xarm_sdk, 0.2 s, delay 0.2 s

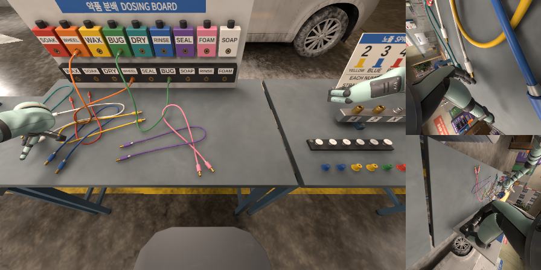R 475 -349 1075, 80 -1 -60, -19 95 -27, 0, tips 15 31 90, 16 48 92, 5 37 63. L 431 639 858, -60 54 -60, -78 -58 26, 71, tips 13 12 103, 16 -66 104, 3 -78 105. Base. Head 0 45. Camera 154 -2 1329, 59 0 -81, 0 -100 0
right.set_servo_cartesian([474.9, -348.7, 1074.9, -156.0, 49.0, -150.2])
right.set_gripper_position(0)
right.move_thumb(14.5, 31.5, 90.4)
right.move_index(15.6, 47.8, 91.9)
right.move_middle(5.3, 36.9, 62.6)
left.set_servo_cartesian([431.3, 639.0, 858.1, 156.7, 49.5, -71.5])
left.set_gripper_position(754)
left.move_thumb(13.0, 12.1, 102.7)
left.move_index(16.5, -65.6, 103.5)
left.move_middle(3.3, -78.4, 105.0)
base.move(0.0, 0.0, 0.0)
head.move(0.0, 45.0)

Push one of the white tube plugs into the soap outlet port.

right.set_servo_cartesian([475.2, -346.5, 1075.7, -155.9, 49.0, -150.1])
right.move_thumb(14.5, 31.2, 90.4)
right.move_index(15.4, 48.1, 91.5)
right.move_middle(5.3, 36.9, 62.7)
left.set_servo_cartesian([439.9, 643.1, 888.7, 155.7, 49.2, -72.1])
left.set_gripper_position(850)
left.move_thumb(12.9, 12.4, 103.0)
left.move_index(23.3, -86.9, 103.3)
left.move_middle(3.3, -78.1, 105.7)
base.move(0.1, 0.1, 0.0)
